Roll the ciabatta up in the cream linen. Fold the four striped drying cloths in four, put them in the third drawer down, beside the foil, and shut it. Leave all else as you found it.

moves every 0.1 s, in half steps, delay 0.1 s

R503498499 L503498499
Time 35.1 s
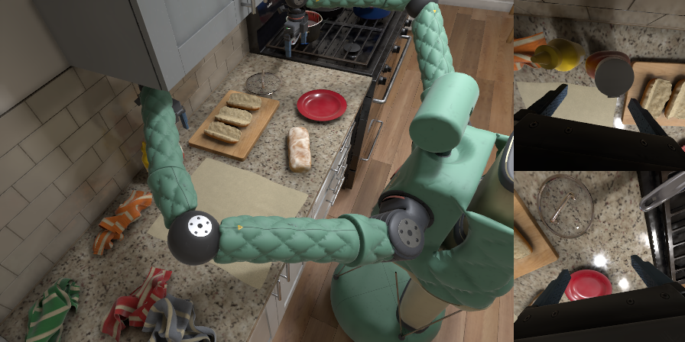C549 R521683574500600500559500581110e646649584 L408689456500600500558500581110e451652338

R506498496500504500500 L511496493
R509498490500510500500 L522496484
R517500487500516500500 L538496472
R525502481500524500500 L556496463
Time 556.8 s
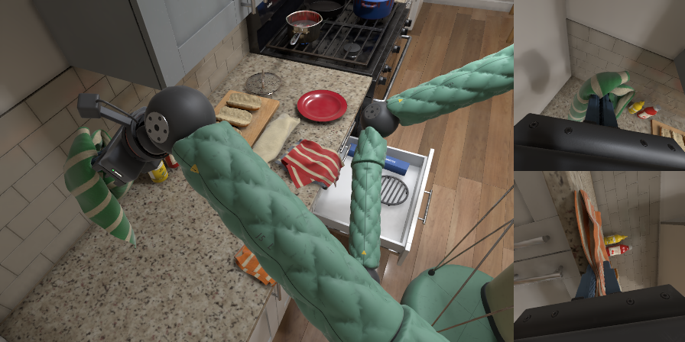C549 R501725364411506545495400502008e582678454 L421592342418553520523499597004e557610256

R502496501500500500497
R502496501
R502498501500500500497
hold
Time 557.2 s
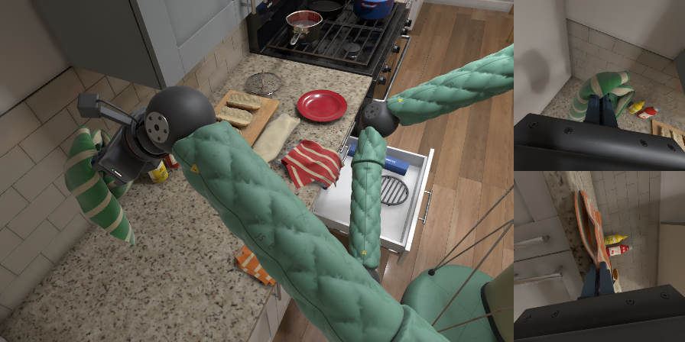C549 R501724365411506545495400502004e582678454 L421592342418553520523499597004e557610256

hold
R506490502
R508484502499500497500
R508476501497500497500
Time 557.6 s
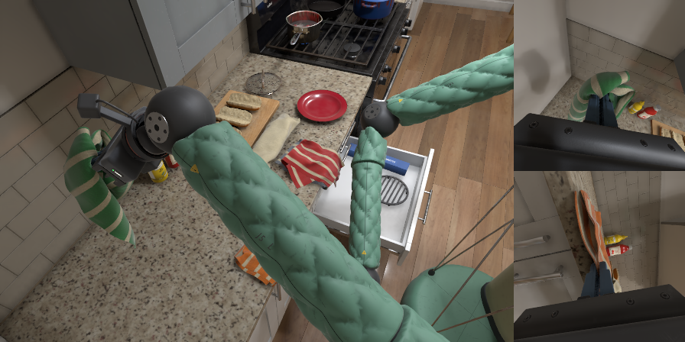C549 R501724364411506545494400502004e582678455 L421592342418553520523499597004e557610256

R511470499497500495500
R513466498496502494500
R513468498496502494500
R509474499497500495500e492490498
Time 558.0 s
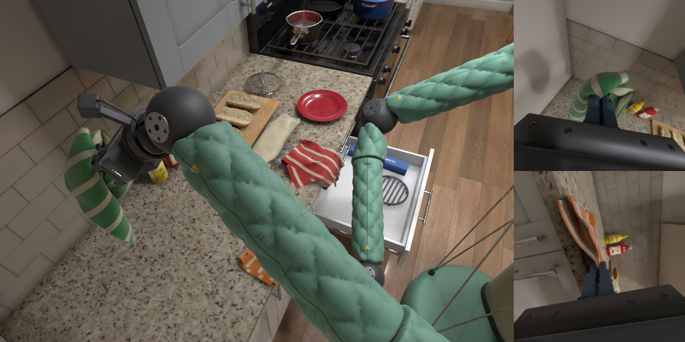C549 R503718364412511546490401506004e582677457 L421592342418553520523499597004e557610256

R506480500
hold
hold
hold
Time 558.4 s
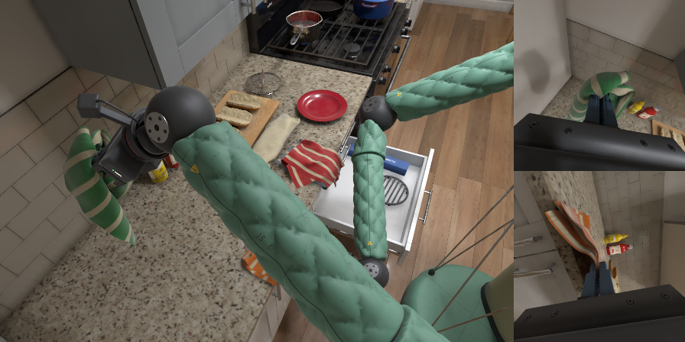C549 R504715364412513545488401506004e581675457 L421592342418553520523499597004e557610256

hold
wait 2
R504480501497498495500
R504462501495496490500
R504444501494494486500
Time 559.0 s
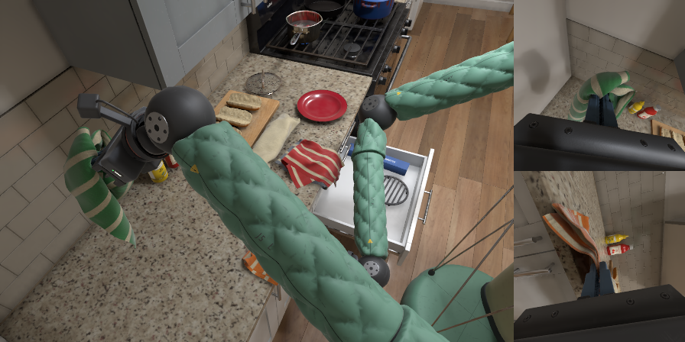C549 R504710363412519543483402508004e580674459 L421592342418553520523499597004e557610256

R506430502492492480500e488470525
R508424502490492478500e489468528
R509426505491492476500e493472529
R513440506489490475500e497478528
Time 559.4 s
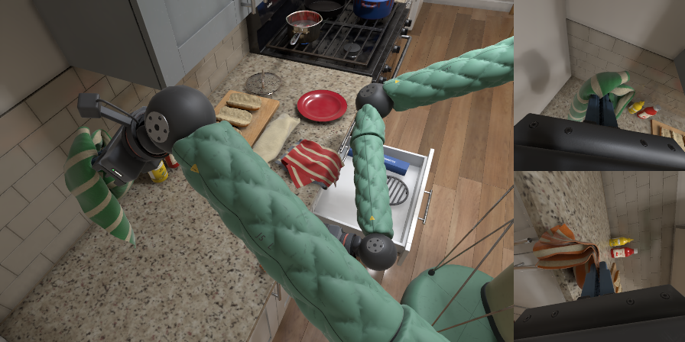C549 R505697364413534537468406513004e579667467 L421592342418553520523499597004e557610256

R513454506489490475500
R517472507492490479500
R525484508493492483500
R540494513495494488500
